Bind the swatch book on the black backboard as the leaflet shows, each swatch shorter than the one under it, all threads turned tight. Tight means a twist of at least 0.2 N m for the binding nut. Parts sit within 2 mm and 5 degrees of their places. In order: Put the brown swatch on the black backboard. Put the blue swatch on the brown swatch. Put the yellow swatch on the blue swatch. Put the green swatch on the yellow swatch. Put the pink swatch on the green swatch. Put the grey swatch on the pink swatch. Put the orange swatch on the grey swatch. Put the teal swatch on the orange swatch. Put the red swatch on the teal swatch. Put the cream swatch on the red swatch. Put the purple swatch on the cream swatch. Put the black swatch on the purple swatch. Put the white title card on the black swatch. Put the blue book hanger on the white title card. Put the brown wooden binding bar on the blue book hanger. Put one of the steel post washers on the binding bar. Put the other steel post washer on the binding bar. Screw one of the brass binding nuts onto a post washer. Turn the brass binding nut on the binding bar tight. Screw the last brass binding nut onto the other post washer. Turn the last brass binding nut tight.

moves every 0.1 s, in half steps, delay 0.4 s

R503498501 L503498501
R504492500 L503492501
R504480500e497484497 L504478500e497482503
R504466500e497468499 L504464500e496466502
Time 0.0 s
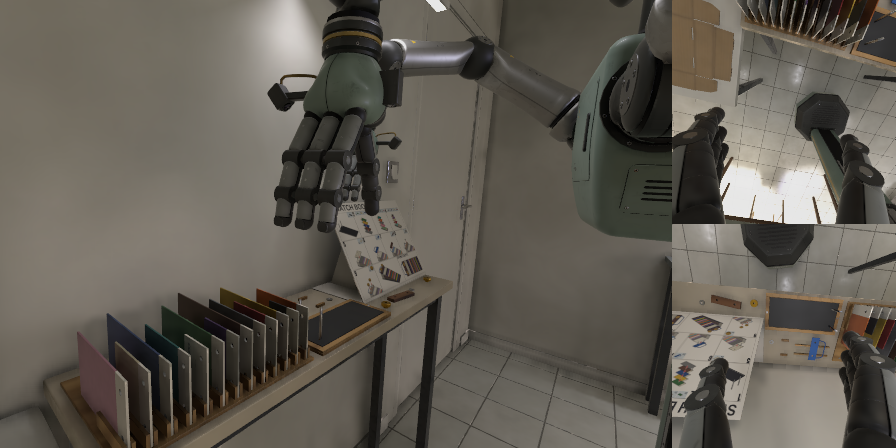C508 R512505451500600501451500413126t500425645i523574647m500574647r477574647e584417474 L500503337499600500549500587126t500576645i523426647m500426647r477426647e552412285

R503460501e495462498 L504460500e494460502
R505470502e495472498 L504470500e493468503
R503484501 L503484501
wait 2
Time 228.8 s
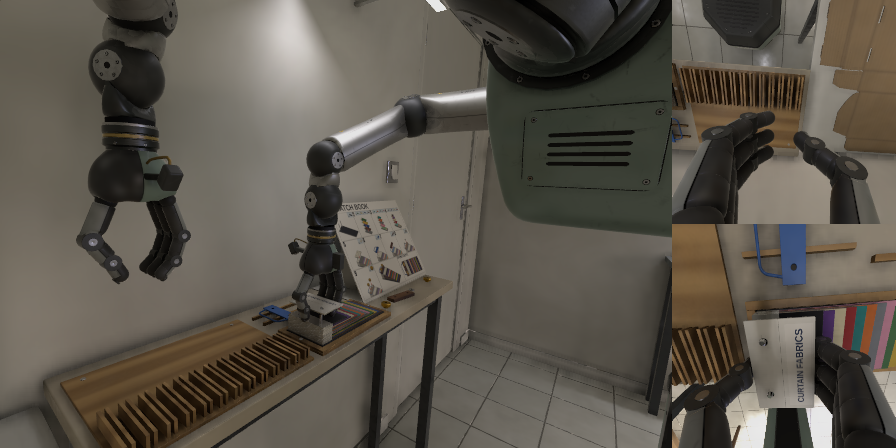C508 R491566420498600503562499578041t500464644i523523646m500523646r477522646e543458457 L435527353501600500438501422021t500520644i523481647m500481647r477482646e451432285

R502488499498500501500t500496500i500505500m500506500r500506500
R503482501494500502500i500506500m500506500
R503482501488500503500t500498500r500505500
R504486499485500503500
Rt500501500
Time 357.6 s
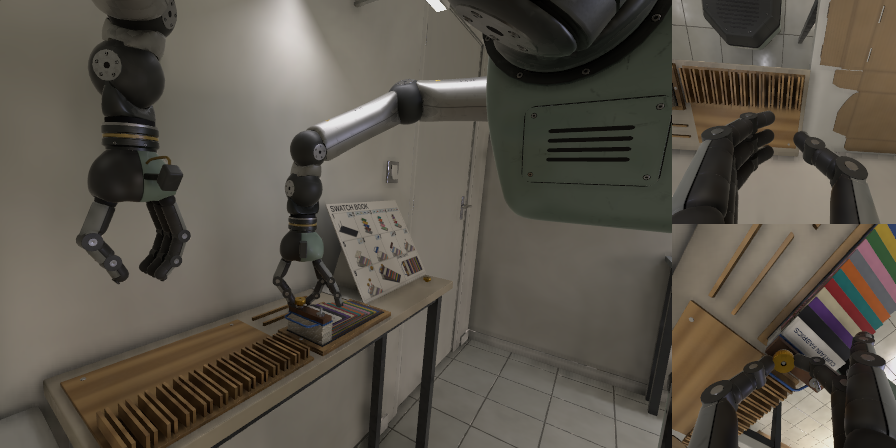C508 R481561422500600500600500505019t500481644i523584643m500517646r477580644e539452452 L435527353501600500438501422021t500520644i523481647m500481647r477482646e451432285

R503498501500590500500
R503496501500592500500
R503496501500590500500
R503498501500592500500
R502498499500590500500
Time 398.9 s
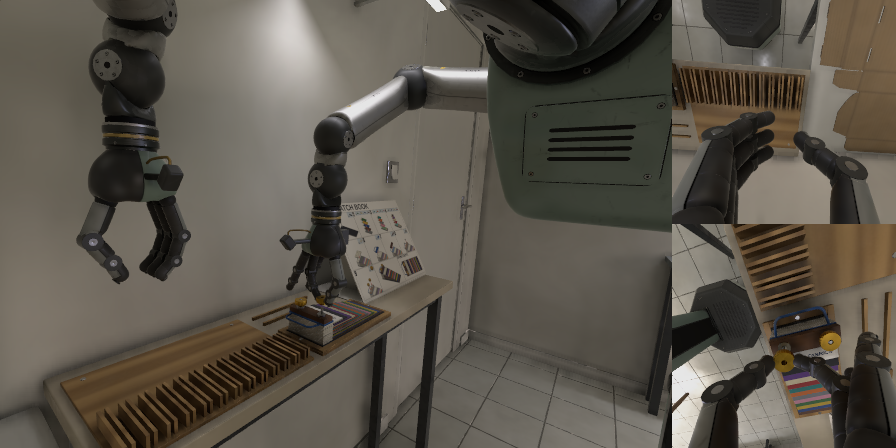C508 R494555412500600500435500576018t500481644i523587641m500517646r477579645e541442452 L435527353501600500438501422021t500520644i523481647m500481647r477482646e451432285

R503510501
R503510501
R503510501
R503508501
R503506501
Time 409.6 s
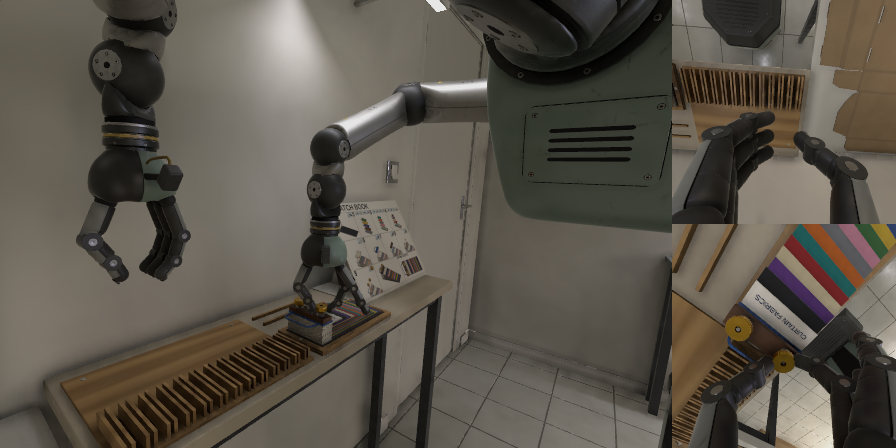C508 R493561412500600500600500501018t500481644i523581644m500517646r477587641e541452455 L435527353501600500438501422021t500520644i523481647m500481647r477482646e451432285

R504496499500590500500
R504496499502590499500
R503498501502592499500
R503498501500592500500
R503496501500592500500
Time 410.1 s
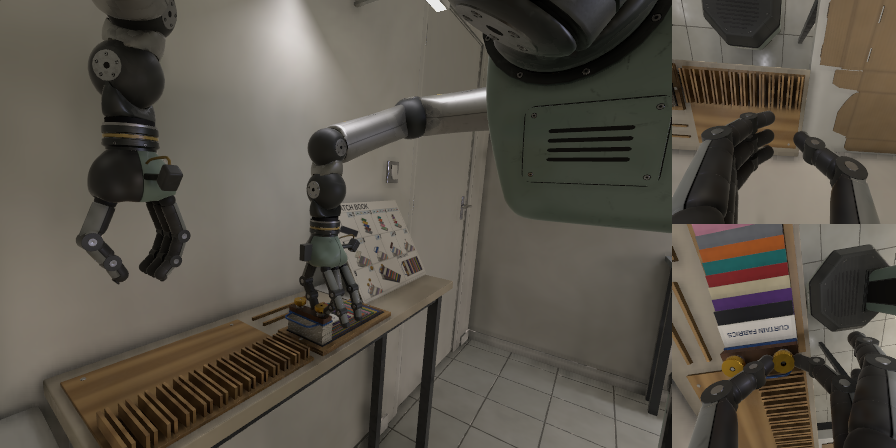C508 R493561412500600500566500425019t500481644i523578645m500517646r477586642e543459457 L435527353501600500438501422021t500520644i523481647m500481647r477482646e451432285

R503496501500590500500
R503498501500592500500
R504498499500592500500
R503496498500592500500
R503496498500592500500
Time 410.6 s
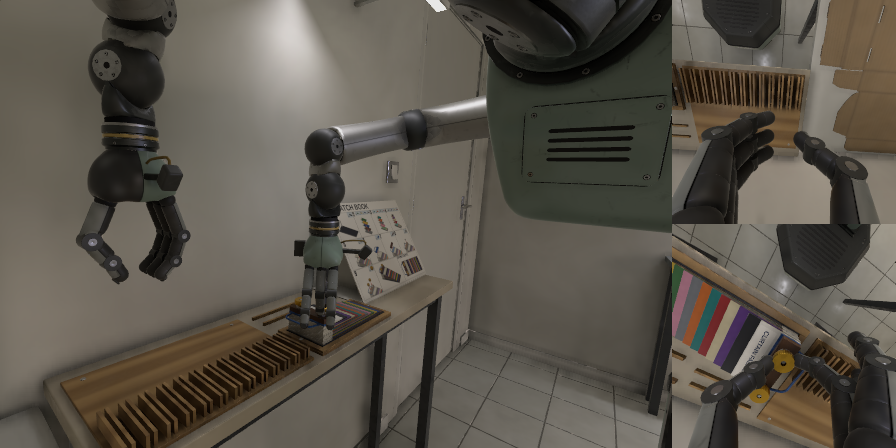C508 R493561412501600501487501401019t500481644i523578645m500517646r477586642e544466457 L435527353501600500438501422021t500520644i523481647m500481647r477482646e451432285

R502496499500592500500
R503496501502590499500
R503496501502592499500
R503498498501582502500
R503496498501548502500
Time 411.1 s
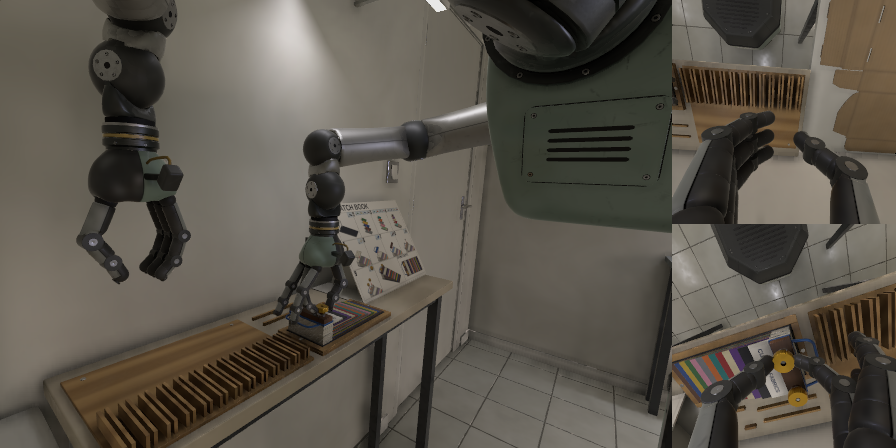C508 R493561412501600500416501446019t500481644i523578645m500517646r477586642e546472458 L435527353501600500438501422021t500520644i523481647m500481647r477482646e451432285

hold
hold
Rt500522490m500468483r500501499e498488501
R503496501498498501500t500511496m500484494
R503496501498496501500t500499500m500499500r500501500e499486503
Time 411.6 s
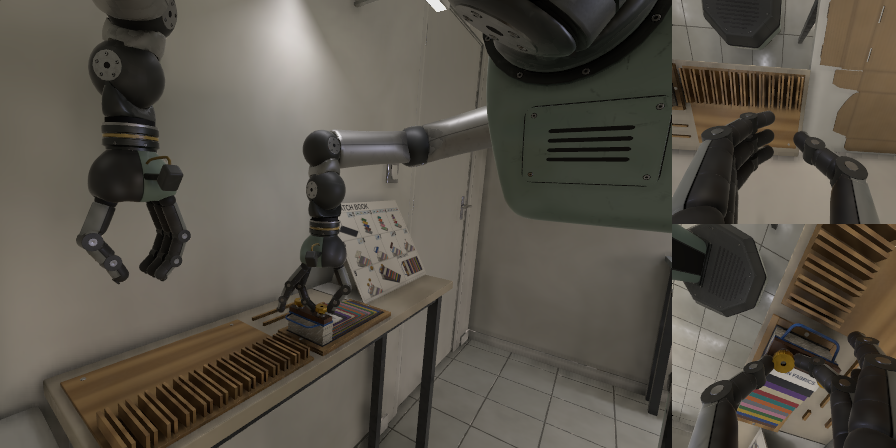C508 R493561412500600500401500516019t500481644i523578645m500517646r477586642e546475458 L435527353501600500438501422021t500520644i523481647m500481647r477482646e451432285

R503496501500496500500m500501500e496478501
R503496501500496500500t500499500r500499501e494480499
R504494499500496500500m500500499e498484501
R503492501500488500500t500499500i500503499m500501500r500501499e494472499
R503494501500448500500t500496500m500504500e491452497
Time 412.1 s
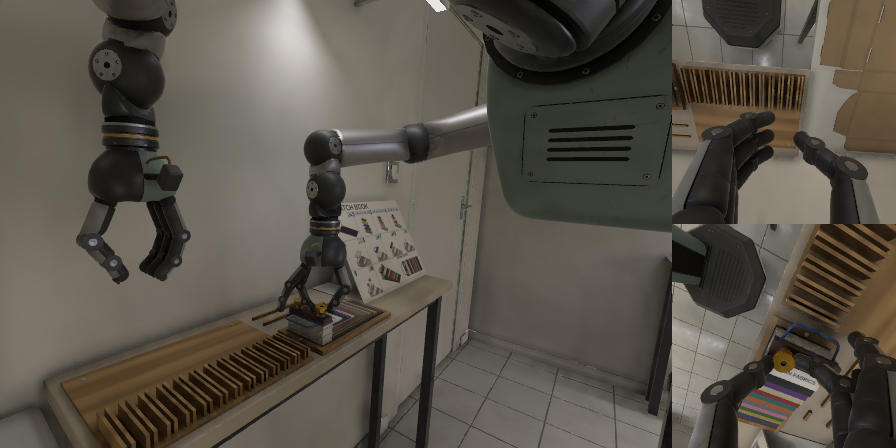C508 R493561412500600500401500515020t500480644i523578645m500518647r477586641e546473458 L435527353501600500438501422021t500520644i523481647m500481647r477482646e451432285

R503496498498408501500
R503498498500392500500e489466491
R503498501500386500500t500499500i500511494r500508495
R503498501498384501500i500514492r500511492
R504500499498384501500i500513492e493470493
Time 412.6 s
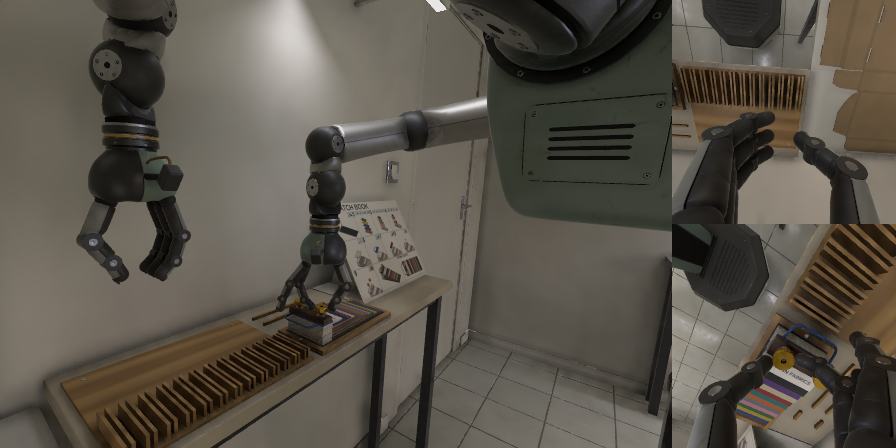C508 R493559412500600500400500496025t500477645i523580644m500520647r477586642e544464458 L435527353501600500438501422021t500520644i523481647m500481647r477482646e451432285

R503498501501386502500i500512491
R503498501501386502500i500509493r500504496
R503498501500386500500i500507494
R503498501500388500500e490470485
R503498501498386501500i500502498r500505496
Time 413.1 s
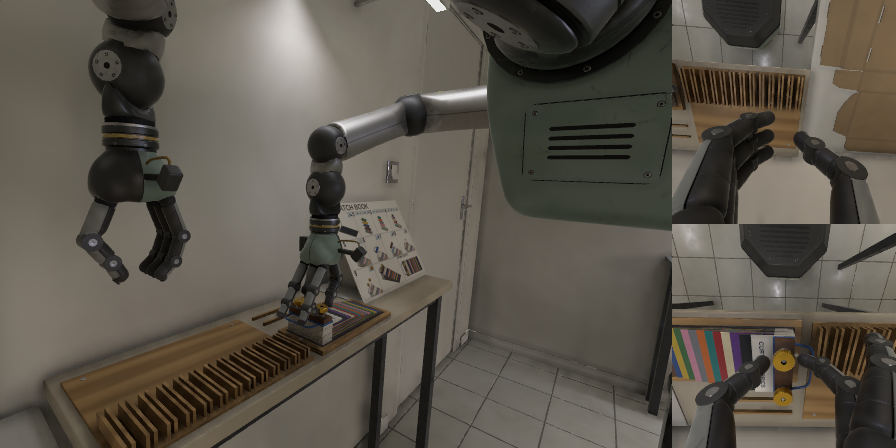C508 R493560412500600500455500411031t500475645i523592637m500523647r477595635e542456456 L435527353501600500438501422021t500520644i523481647m500481647r477482646e451432285

R504498499498386501500e493468486
R504500499500386500500
R503498501500386500500r500504496e490466478
R503498501498386501500r500503497
R504498502498388501500r500503497
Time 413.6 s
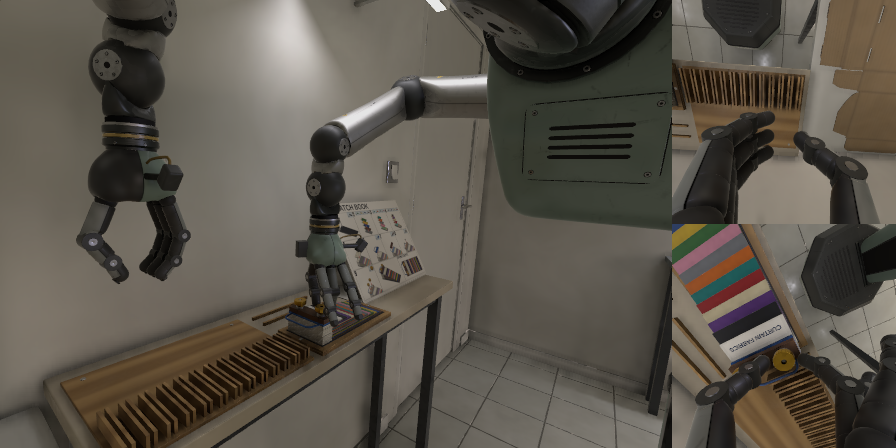C508 R493559412500600500558500418031t500475645i523602630m500523647r477595635e540447453 L435527353501600500438501422021t500520644i523481647m500481647r477482646e451431285

R504498502499386503500e489470473
R503498501499386503500
R503498501500388500500e493484483
R503498501500388500500e497496492
R503498501498386501500e499500498
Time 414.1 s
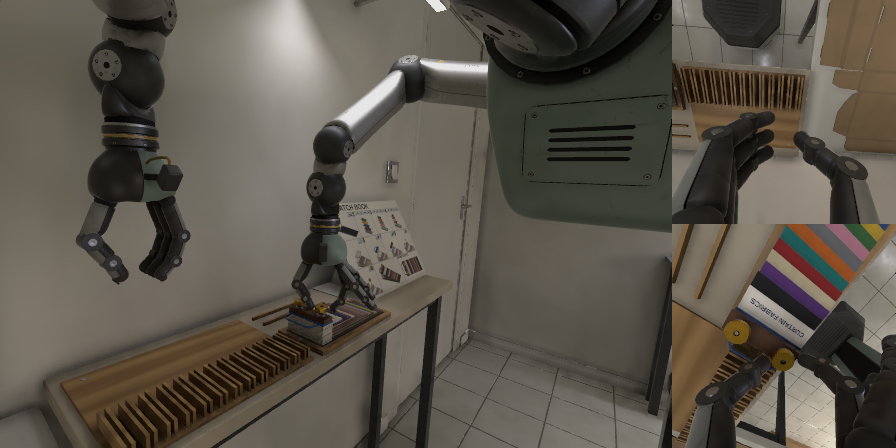C508 R493559412500600500599500512031t500475645i523602629m500523647r477599633e538439447 L435527353501600500438501422021t500520644i523481647m500481647r477482646e451432285

R503498501498386501500e499500498
R503500501498386501500e499506503
R503500501499396503500r500504496
R503498501501434502500
R502498499500474500500
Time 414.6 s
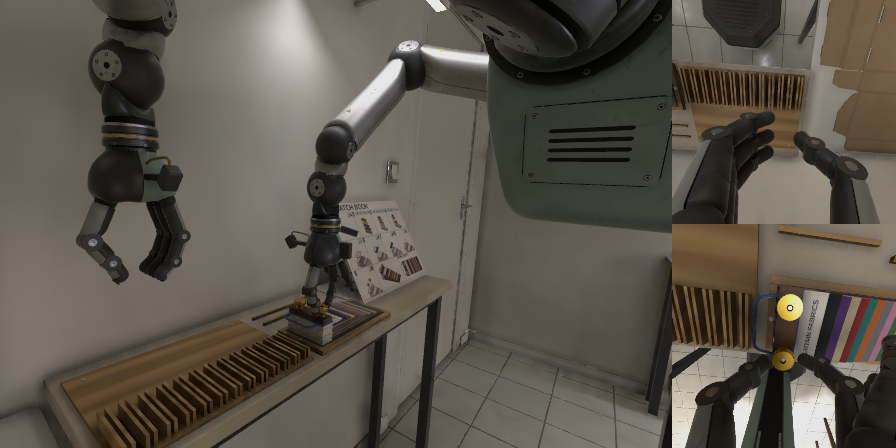C508 R493559412500600500537500593031t500475645i523602629m500523647r477599632e537433444 L435527353501600500438501422021t500520644i523481647m500481647r477482646e451432285

R502498499500496500500
hold
Rt500501500m500498500r500503497
R503502501t500504500m500495500
R503504498m500495500
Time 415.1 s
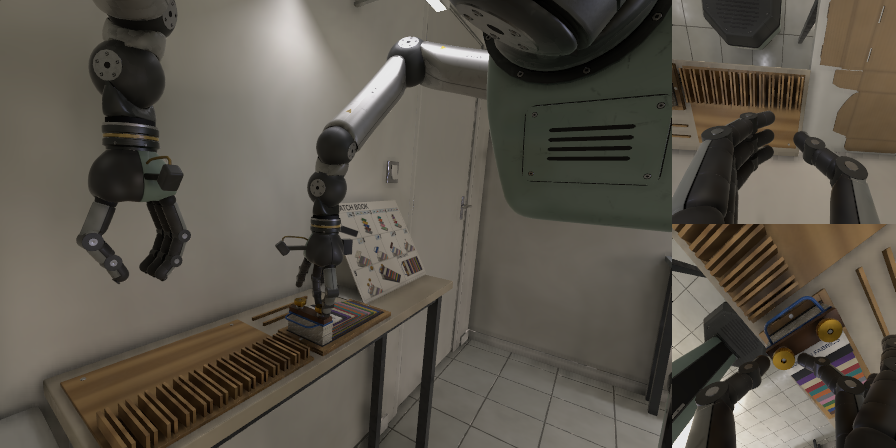C508 R493559412500600500465500594031t500475645i523602629m500523647r477599632e536432442 L435527353501600500438501422021t500520644i523481647m500481647r477482646e451432285

Rt500504500m500495500
R502500499500502500500t500504500m500499500
R502500499500508500500t500504500
R503500501500520500500t500503499m500492497
R503498501500548500500t500512496i500497502m500478491r500501499
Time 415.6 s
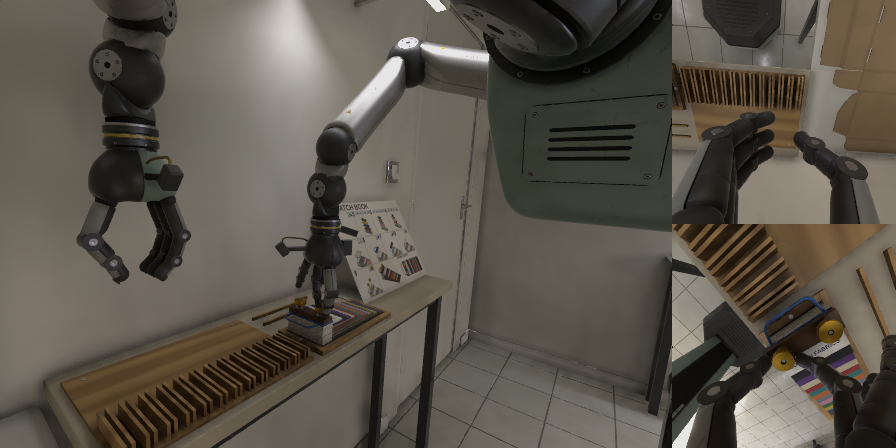C508 R493560412500600500465500594025t500477645i523602629m500520647r477599633e536433442 L435527353501600500438501422021t500520644i523481647m500481647r477482646e451432285

R503498501500576500500t500520491i500495504m500466483r500498501
R503498501500588500500t500522490i500494505m500464481r500495504
R502498499500592500500t500523489i500494505r500495504
R502498499500592500500i500494505m500466482r500497502
R504498499500590500500t500522490i500493504r500498502
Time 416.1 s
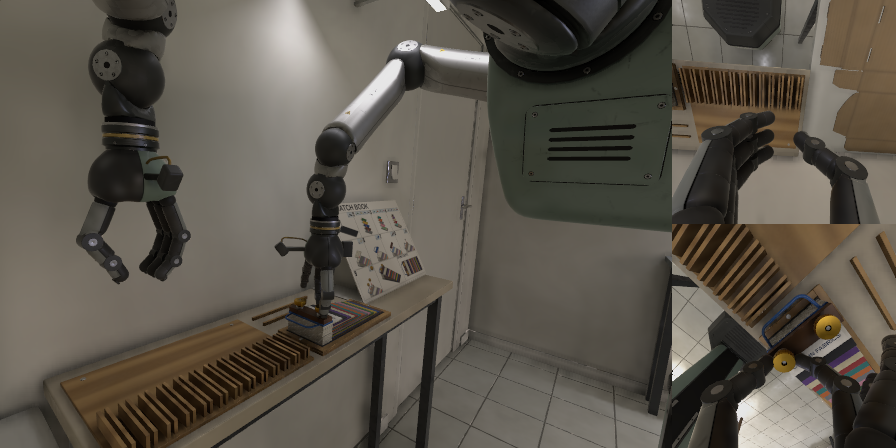C508 R493560412500600500484500599021t500480645i523602630m500519646r477598633e536434443 L435527353501600500438501422021t500520644i523481647m500481647r477482646e451432285

R503498501500592500500i500493504r500498501
R503498501500592500500i500493504r500498501
R503496501500590500500
R503498501502592499500i500495503
R503498501502590499500i500495503m500467482
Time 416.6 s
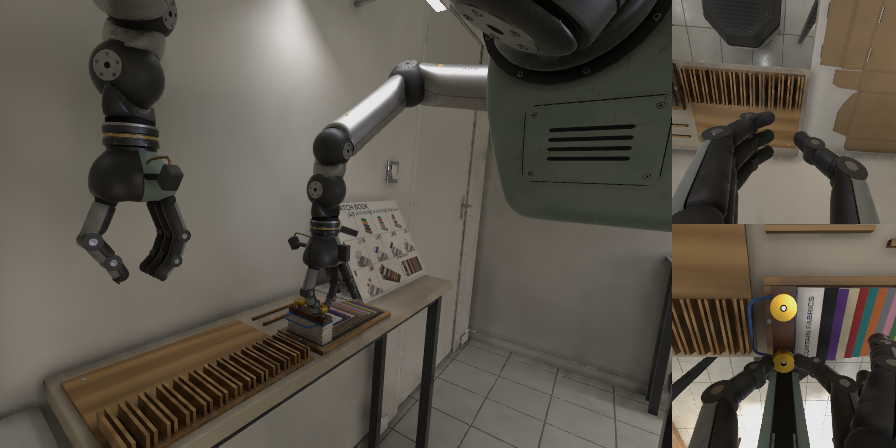C508 R493560412500600500563500577019t500481644i523593637m500517646r477591639e538442450 L435527353501600500438501422021t500520644i523481647m500481647r477482646e451432285

R502496499500590500500
R502498499500592500500i500496503m500467483
R503496501500592500500i500495503
R504496499500592500500
R503498501500590500500
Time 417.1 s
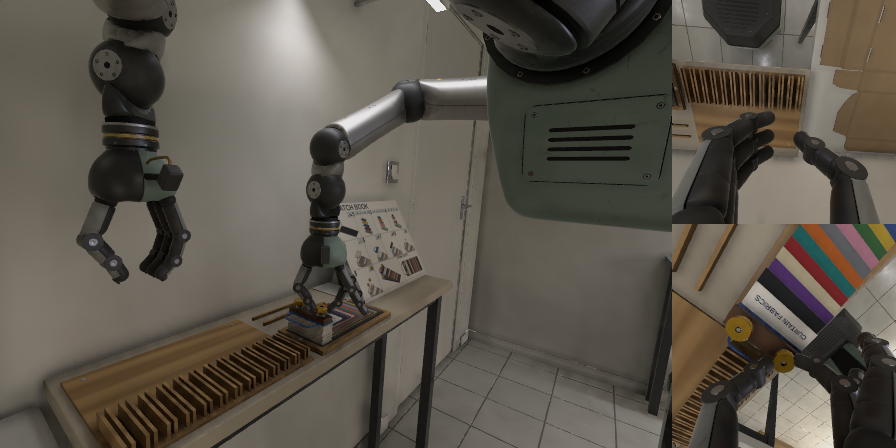C508 R493560412500600501600500502019t500481644i523584641m500517646r477584643e540450453 L435527353501600500438501422021t500520644i523481647m500481647r477482646e451432285

R503498501500590500500
R503498501500592500500
R503496501500590500500
R503496501499590498500
R503498501499592498500
